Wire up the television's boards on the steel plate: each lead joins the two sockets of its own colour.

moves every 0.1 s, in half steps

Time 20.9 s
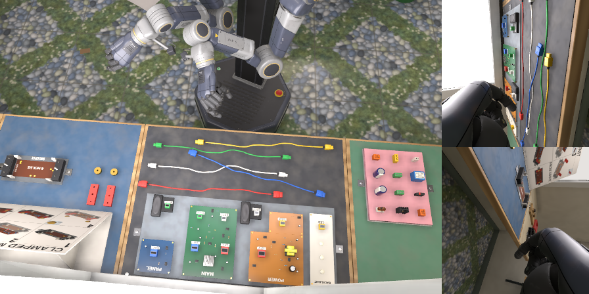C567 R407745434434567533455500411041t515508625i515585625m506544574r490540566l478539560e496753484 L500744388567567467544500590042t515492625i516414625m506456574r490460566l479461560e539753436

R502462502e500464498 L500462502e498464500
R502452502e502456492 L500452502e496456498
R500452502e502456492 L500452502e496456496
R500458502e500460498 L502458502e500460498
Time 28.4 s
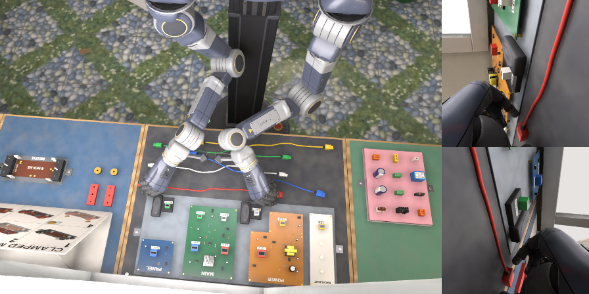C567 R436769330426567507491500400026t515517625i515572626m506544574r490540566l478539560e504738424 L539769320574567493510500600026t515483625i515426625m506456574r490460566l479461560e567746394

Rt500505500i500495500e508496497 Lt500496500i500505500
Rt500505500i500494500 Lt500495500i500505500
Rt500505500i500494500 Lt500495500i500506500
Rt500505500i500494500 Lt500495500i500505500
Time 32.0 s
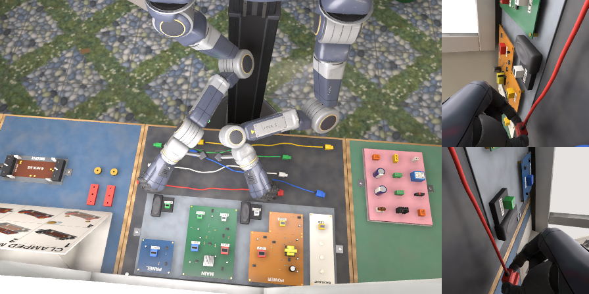C567 R436763330426567507491500400008t516529624i516559626m506545562r490543556l478542551e511734420 L539763320574567493509501600008t515470624i516441625m507455562r490458556l478458551e575741376

R506470501499500490500 L500472496495494507500
R512460499500502482500 L497464494491488513500
R516456496501504474500 L495460488486484518500e496488476
R521466494501504470500 L497468486482482520500e496490478
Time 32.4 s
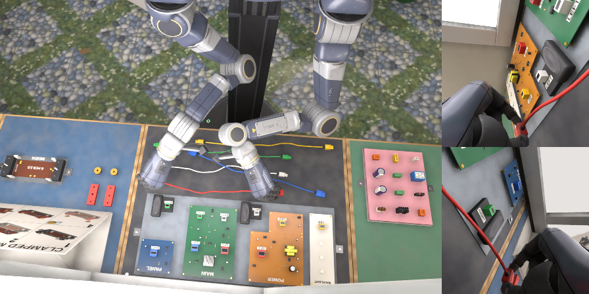C567 R439755329438578509489502401008t516529624i516559626m506545562r490543556l478542551e512733414 L538756317567574494499510600008t515470624i516441625m507455562r490458556l478458551e575739372

R523478494501504466500 L497480486482480522500
R525484493500504464500 L497488488482478522500
R525484493500506464500 L495492488482480522500
R525486493502506464500 L495492488480480522500
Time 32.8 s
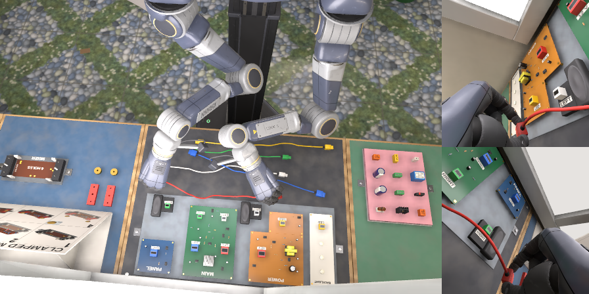C567 R446752327462592511486506401008t516529624i516559626m506545562r490543556l478542551e516728401 L536754314554584492480521596008t515470624i516441625m507455562r490458556l478458551e573739371

R523488494502504464500 L497492488480480522500
R523490492500504464500 L497492488482480522500
R523490494500504464500e508458439 L495492490482480522500
R523490494500504464500 L495492490480480522500
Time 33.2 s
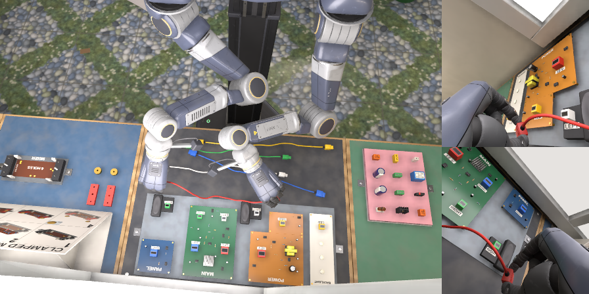C567 R453750325489599513486511402008t516529624i516559626m506545562r490543556l478542551e519720387 L535753311540591487461530587008t515470624i516441625m507455562r490458556l478458551e572739371

R523490494500506464500 L497494490480480522500
R523490494502506464500 L497494488482480522500
R525490493502504464500 L495494488482480522500
R525490493501504466500 L495494490482480522500
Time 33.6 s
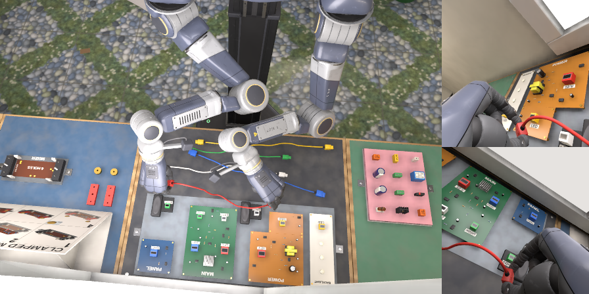C567 R459748323517598514486517402008t516529624i516559626m506545562r490543556l478542551e517712376 L533752308527594479443533575008t515470624i516441625m507455562r490458556l478458551e571739372

R523492494500506464500e490464457 L497492490482480522500
R524492496502506464500e488464457 L497492490482478522500
R523492494502504464500e484470461 L495494490480478522500
R525494493500504464500e482474466 L495494490480480522500
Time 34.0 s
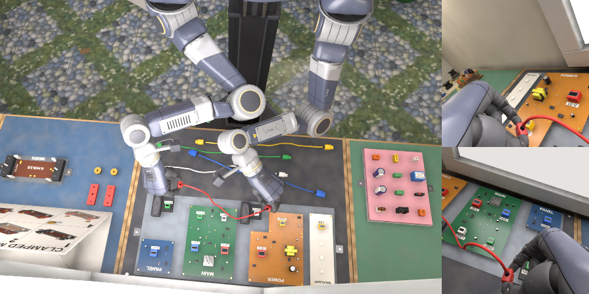C567 R466746321544589514487521403008t516529624i516559626m506545562r490543556l478542551e515705367 L532750305515594469426532560008t515470624i516441625m507455562r490458556l478458551e569739372

R523494494500504464500e483474468 L495494490482480522500
R524492496501504466500 L497494490482480522500
R522492496501504470500 L495494490482480522500e499496492
R516496496502504478500 L495496490482480522500t503484495r500499500e499496490
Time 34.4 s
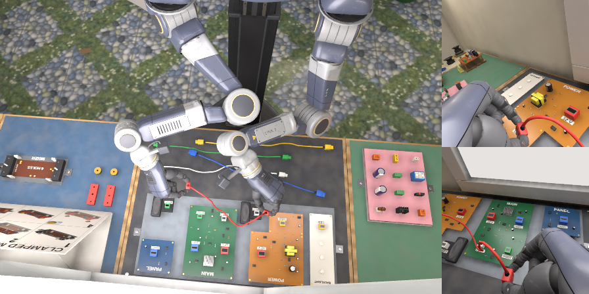C567 R471745320565575513490525404008t516529624i516559626m506545562r490543556l478542551e511700361 L531749302505590458413525543008t515470624i516441625m507455562r490458556l478458551e568739371

R512498497500502484500 L495494488480480522500e496498496
R506498501 L495498486480480522500
L496502480482480522500
L497512468482480522500
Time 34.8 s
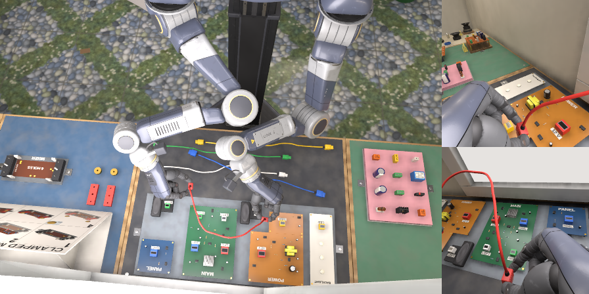C567 R473744319569572513491526404008t516529624i516559626m506545562r490543556l478542551e510699360 L529749297498584445404514526007t516470624i516441625m507455562r490457556l478458551e566738371

L496520456482482522500
L495526448484482522500
L495526448486484520500
L496520462487488513500
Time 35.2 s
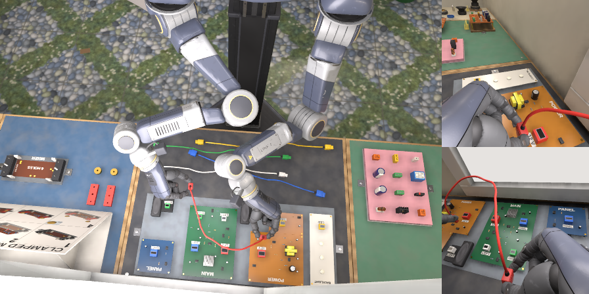C567 R473744319568572513491526404008t516529624i516559626m506545562r490543556l478542551e510699360 L528755285494576435401502512007t516470624i516441625m507455562r490457556l478458551e563737368

L500512476491492509500
L501506490496496504500
hold
hold
hold
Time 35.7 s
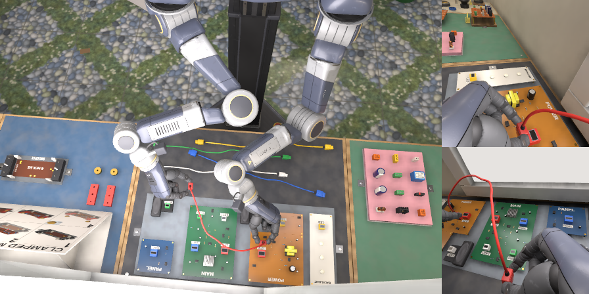C567 R473744319568572513491526404008t516529624i516559626m506545562r490543556l478542551e510699360 L528756283493574433400499509007t516470624i516441625m507455562r490457556l478458551e562736367

hold
Re495534515
Re489568531
R500500502e482578538
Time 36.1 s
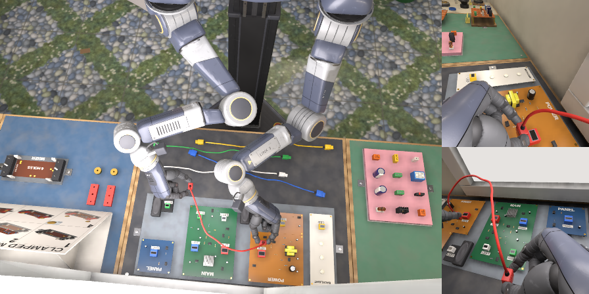C567 R472744319568572513491526404008t516529624i516559626m506545562r490543556l478542551e509706363 L528756283493574433400499509007t516470624i516441625m507455562r490457556l478458551e562736367

Re476574539 Lt501484495
Re472570539
Re466566540
Re462562540
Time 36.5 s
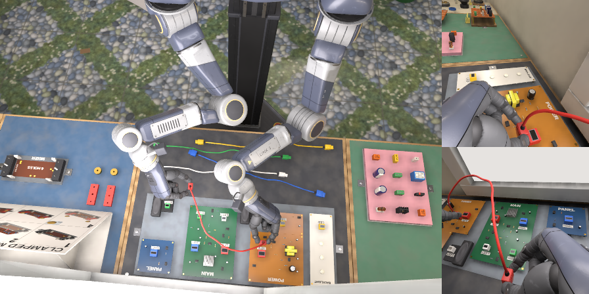C567 R473744319568572513491526404008t516529624i516559626m506545562r490543556l478542551e503722372 L528756283493574433400499509007t516470624i516441625m507455562r490457556l478458551e562736367

Re458556540
Re454552539
Re451546537
R502500502e451540537
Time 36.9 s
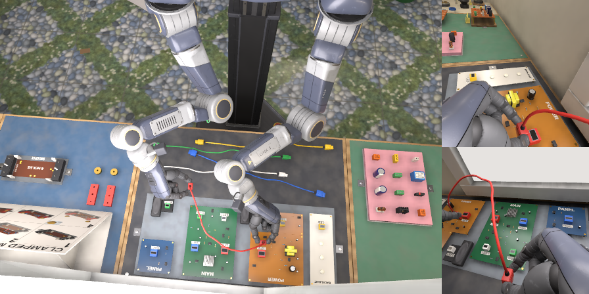C567 R472744319568572513491526404008t516529624i516559626m506545562r490543556l478542551e493734381 L528756283493574433400499509007t516470624i516441625m507455562r490457556l478458551e562736367

Re449534535
Re449530531
Re453524529
Re454518527
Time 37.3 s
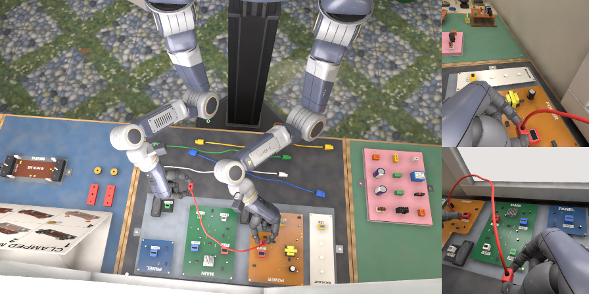C567 R473744319568572513491526404008t516529624i516559626m506545562r490543556l478542551e482741388 L528756283493574433400499509007t516470624i516441625m507455562r490457556l478458551e562736367

Re458514522
hold
R502498502
hold
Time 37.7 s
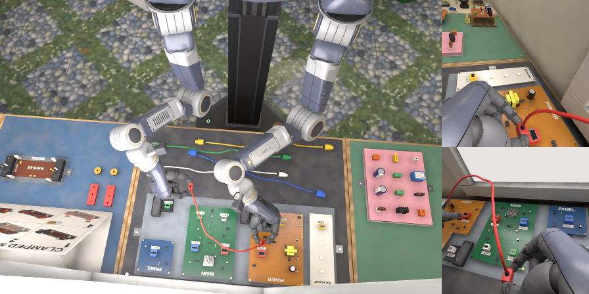C567 R473744319568572512491526404008t516529624i516559626m506545562r490543556l478542551e476743392 L528756283493574433400499509007t516470624i516441625m507455562r490457556l478458551e562736367

hold
hold
L499500490t500484495
L500502478500502498500
L499502474500504496500
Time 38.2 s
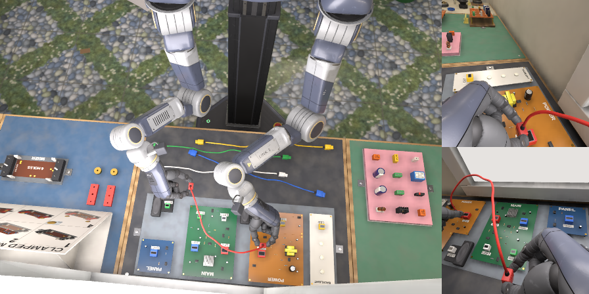C567 R473744319568572512491526404008t516529624i516559626m506545562r490543556l478542551e476743392 L528757280494574433400500510007t515470624i516441625m507455562r490457556l478458551e562735366

L500504476
L501500486498502498500
hold
hold
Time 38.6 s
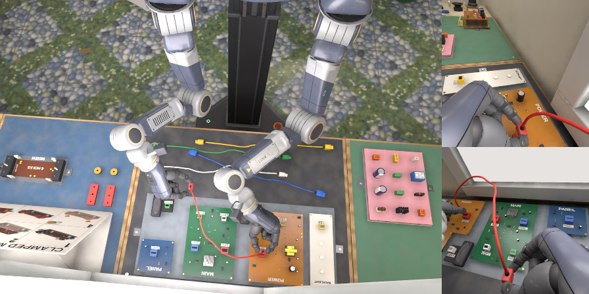C567 R473744319568572512491526404008t516529624i516559626m506545562r490543556l478542551e476743392 L527757277494573432401502511007t515470624i516441625m507455562r490457556l478458551e561734364

hold
hold
L500500502
L500502500500498502500
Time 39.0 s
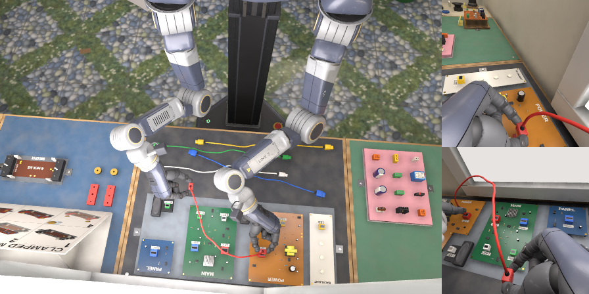C567 R473744319568572512491526404008t516529624i516559626m506545562r490543556l478542551e476743392 L527757277494573432401502511007t515470624i516441625m507455562r490457556l478458551e561734364

L500504498500494504500
L500508498
L500508500
L502508502
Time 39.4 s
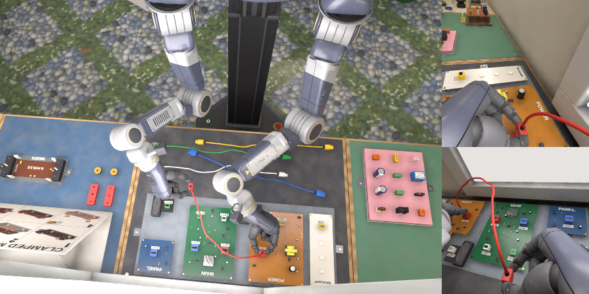C567 R473744319568572512491526404008t516529624i516559626m506545562r490543556l478542551e476743392 L527759276494573432400500509007t515470624i516441625m507455562r490457556l478458551e560733364

L502508502504500500500
L502508500516500498500
L502504498528498499500
L500504498536498498500
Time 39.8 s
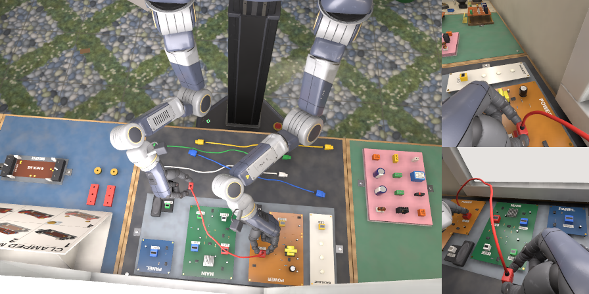C567 R473744319568572512491525404008t516529624i516559626m506545562r490543556l478542551e476743392 L527760276495582443400500508007t516470624i516441625m507455562r490457556l478458551e558731361

L500504496538500496500
L500506496538502496500
L502506498538502496500
L500506502528500497500
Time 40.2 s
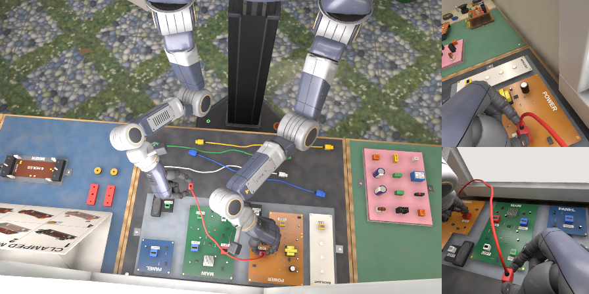C567 R473744319568572512491526404008t516529624i516559626m506545562r490543556l478542551e477743392 L527760275497594466400500508007t516470624i516441625m507455562r490457556l478458551e553722354

L500508504514500499500
hold
hold
hold
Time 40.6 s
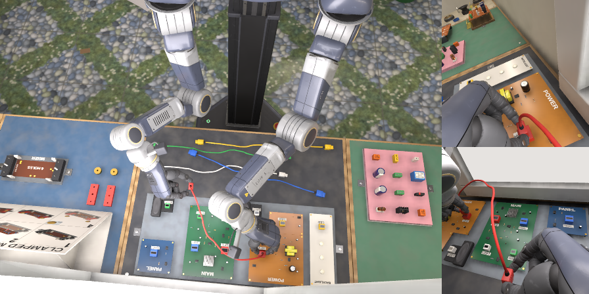C567 R473744319568572512491525404008t516529624i516559626m506545562r490543556l478542551e477743392 L527760275498595469400500508007t516470624i516441625m507455562r490457556l478458551e551720352

L501508508502506496500t501476492i504524490m500500501
L501510510501512492500t502469487i506530485
L501512508501512494500i505531485
L501516506502508496500i504531484
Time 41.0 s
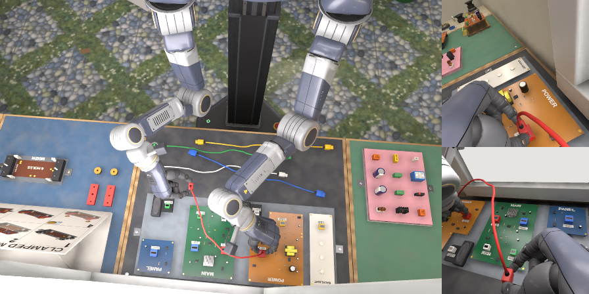C567 R473744319568572512491525404008t516529624i516559626m506545562r490543556l478542551e476743392 L527760276500595468401505515006t517469624i516440625m507455563r490457556l478458551e552722354

L501520506501504494500
L501524506501504494500
L500526504504506496500
L500524504
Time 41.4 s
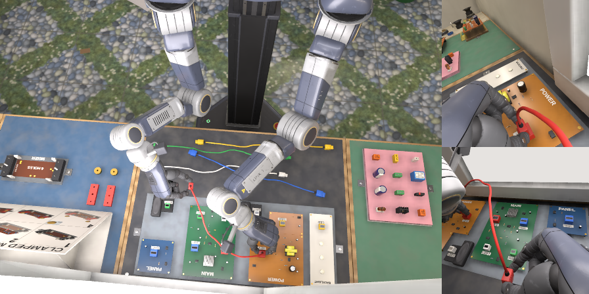C567 R473744320568572512491525404008t516529624i516559626m506545562r490543556l478542551e477743392 L527762276502595468402508518006t518468623i516440626m507455563r490457556l478458551e552722354

L503524506504502498500
L503522506504500500500
L502512504504496504500e504498496
L504504504505494508500e505494491
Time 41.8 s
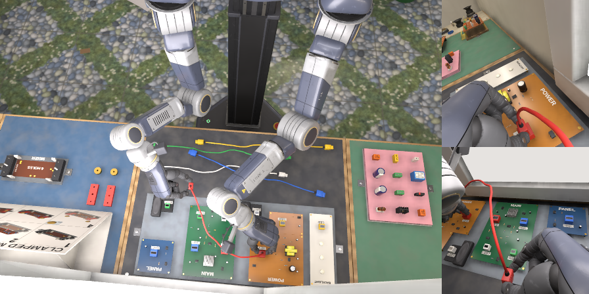C567 R473744319568572512491526404008t516529624i516559626m506545562r490543556l478542551e477743391 L527761276501595468402507517006t518468624i516440626m507455563r490457556l478458551e553722354

L504502504505494506500
hold
hold
R504498502500506500500 Lt500484495i502517494
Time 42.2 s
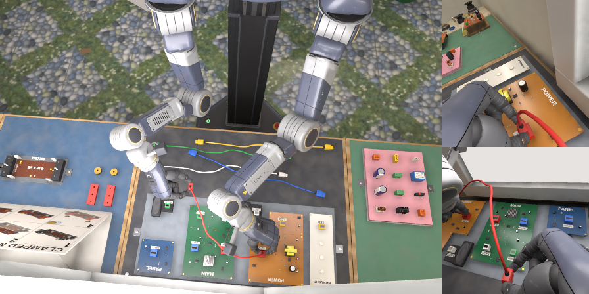C567 R473744319568572512490526404008t516529624i516559626m506545562r490543556l478542551e476743392 L527761276500595469401505515006t517468624i516440626m507455563r490457556l478458551e553721353

R510500499498512500500 L503502506t500501500i500501500
R516502496498520502500 L504494516t500501500i500499500
R521502494498526504500 L505486528t500502500i500497500
R525500491496532504500 L508474541500502500500t499503500i500497500
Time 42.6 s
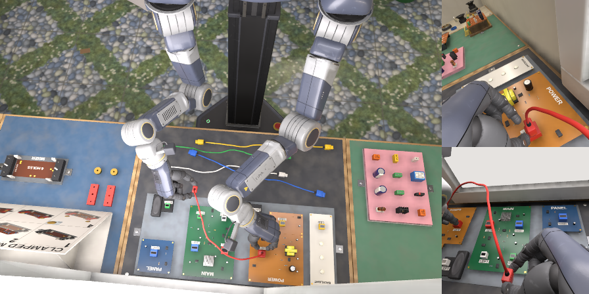C567 R476745317568573500473524407008t516529624i516559626m506545562r490543556l478542551e477744398 L528759280500595470401505515009t518470624i516438626m507455563r490457556l478458551e554723354

R527502491494534505500 L515468549498506502500t499508500i500491500m500501503r500501502l500501502
R529502491495534507500t502515496i503483493 L521472544496514504500t498511500i499488500r500503504l500501503
R529502489495536507500 L523480534497522506500m500502507r500502506l501502506
R529502489494536505500 L527486525497528506500m500501507r500500504l500501504
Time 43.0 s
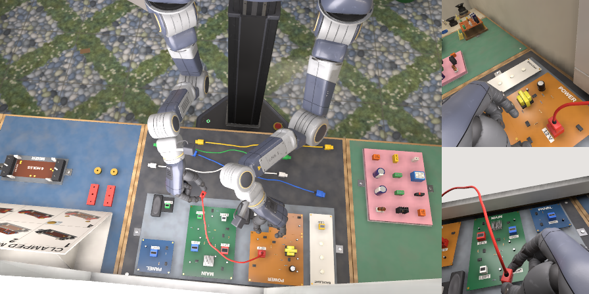C567 R482746314561576479448519417008t516529624i518558625m506545562r490543556l478542551e475747410 L532754288492594468404501528025t516481624i515426626m507457568r490459561l478460555e562731361

R527502489496534504500 L528490521495534507500m499500506r500500503l500500503
R527504491496534504500 L528492519495536509500m499499504r500500502l500500502
R529502491494536505500 L528492517495534511500r500500502
R529502489496536504500 L528492517493534511500r500500502
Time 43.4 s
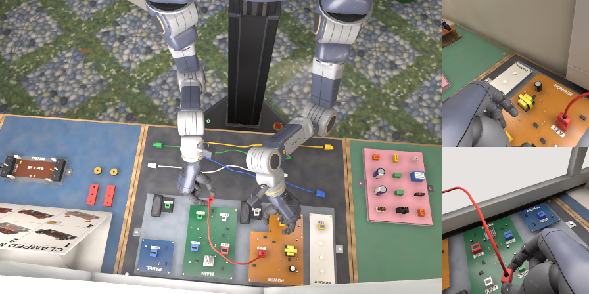C567 R488746311551577461427514433008t516528624i518558625m506545562r490543556l478542551e473747414 L537752292477592468415497553027t516482624i515425626m506456574r490459564l478460558e573739372

R529504489496534504500 L528492517493534509500r500500502l501500501
R529504489494534505500 L528492517495534509500
R527502487494536505500 L528492517495536509500
R527502487496536504500 L528492517493536509500l500501501
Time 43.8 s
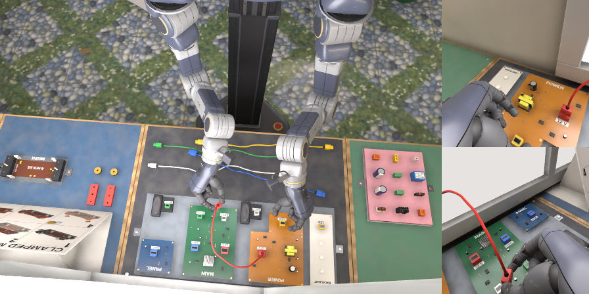C567 R493747307536577447412509454008t516528624i518558625m506545562r490543556l478542551e477747412 L543750296462589473433494574027t516482624i515425626m506456574r490459565l479460559e578744386

R527502489496536504500 L530492517493534511500
R529502489496536504500t503516496i500484494 L528492517495534511500
R529504487494534505500 L528492517495534509500
R524506481494534505500 L528492515493534509500
